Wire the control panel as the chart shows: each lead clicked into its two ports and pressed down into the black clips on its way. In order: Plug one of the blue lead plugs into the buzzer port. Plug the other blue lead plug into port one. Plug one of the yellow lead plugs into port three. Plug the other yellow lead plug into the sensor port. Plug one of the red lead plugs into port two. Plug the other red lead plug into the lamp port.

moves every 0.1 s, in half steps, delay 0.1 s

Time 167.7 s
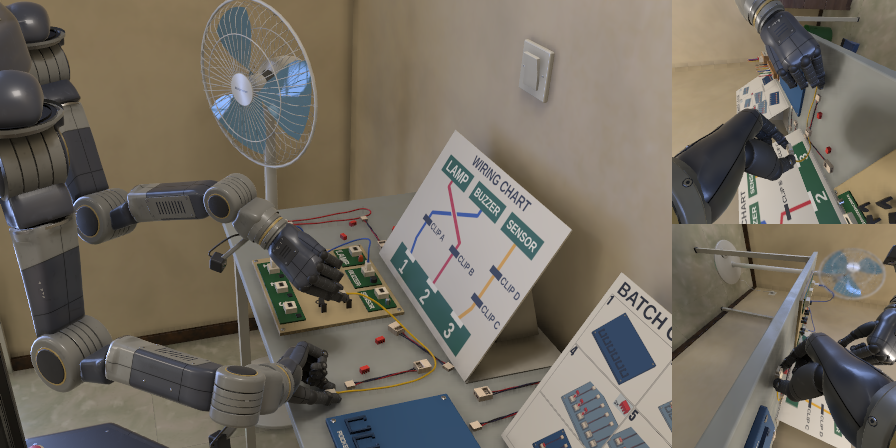C529 R501699479578557525470499596003t515535625i515561626m506544574r490540566l479539559e404677474 L504672511575562523470500596003t516467624i516441626m506455565r490458557l478459552e395663557

Rr500500497
Rm500500497r500500497l501500497
Rm500500497r500500497
Rm500500497r500500497l501501498
Rm500500497r500500497l500500498
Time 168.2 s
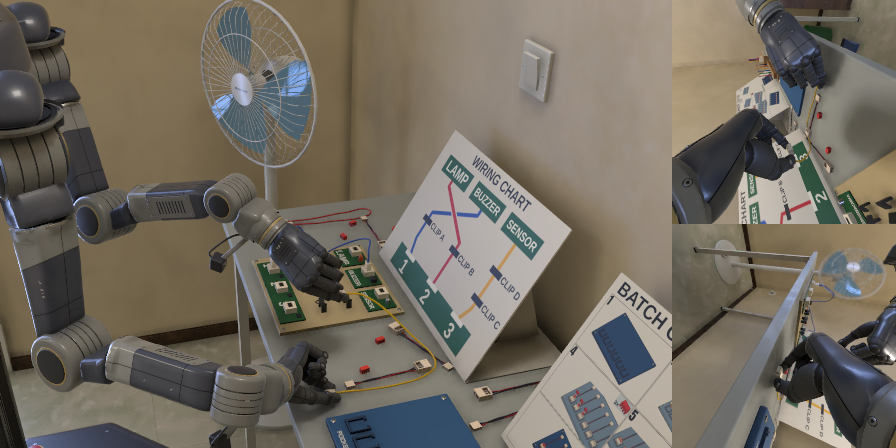C529 R501699479578557525470499596002t514535624i515560626m506544569r490540561l479540555e404677474 L504672511575562523470500596003t516467624i516441626m506455565r490458557l478459552e395663557

hold
R498494501t502513496i503485495m500500497r500501497l500500498 L498494501
R500482500498500501500m500500497l500501498 L498488501
R503462501i502487495m500500497r500501498 L499478503
R503446503498500501500t501508498i501491497m500500497l500501498 L497468503
